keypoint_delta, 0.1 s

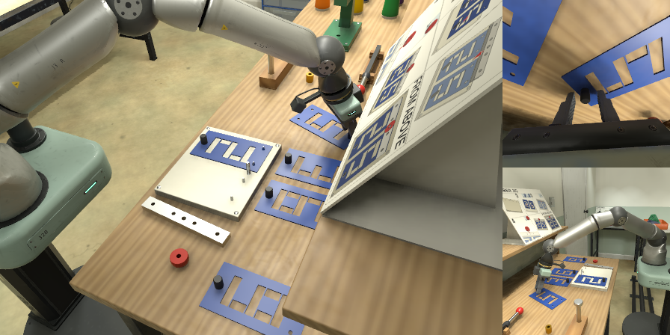R 198 577 703, 35 93 11, -29 0 96, 36. Base. Camera 600, -4 70 72, 100 6 0

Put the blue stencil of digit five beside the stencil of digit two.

R500504500500499500500499500 B500500500
